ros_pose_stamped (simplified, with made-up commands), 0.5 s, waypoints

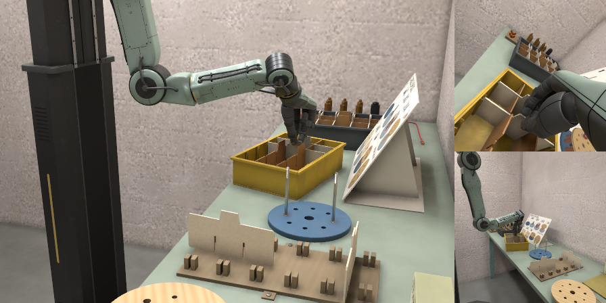R 463 271 112, 3 9 -100, 14 99 9, 3, tips 20 46 149, 31 68 150, 8 68 150, -14 52 67. Base. Camera 912 -1110 541, -42 85 -31, 90 44 0
pose: {position: {x: 0.4631, y: 0.2709, z: 0.1123}, orientation: {x: 0.073, y: 0.996, z: 0.044, w: 0.012}}
gripper: {position: 0.0027}
thumb: {thumb_x: 0.0195, thumb_y: 0.0458, thumb_z: 0.1493}
index: {index_x: 0.0313, index_y: 0.0677, index_z: 0.1503}
middle: {middle_x: 0.0083, middle_y: 0.0675, middle_z: 0.1502}
ring: {ring_x: -0.0135, ring_y: 0.0515, ring_z: 0.0673}
base: {forward: 0.0000, left: 0.0000, turn_left: 0.000}

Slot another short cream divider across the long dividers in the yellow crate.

pose: {position: {x: 0.4980, y: 0.2508, z: 0.1526}, orientation: {x: 0.082, y: 0.996, z: 0.042, w: 0.010}}
gripper: {position: 0.0184}
thumb: {thumb_x: 0.0195, thumb_y: 0.0378, thumb_z: 0.1493}
index: {index_x: 0.0313, index_y: 0.0757, index_z: 0.1503}
middle: {middle_x: 0.0083, middle_y: 0.0755, middle_z: 0.1502}
ring: {ring_x: -0.0134, ring_y: 0.0483, ring_z: 0.0787}
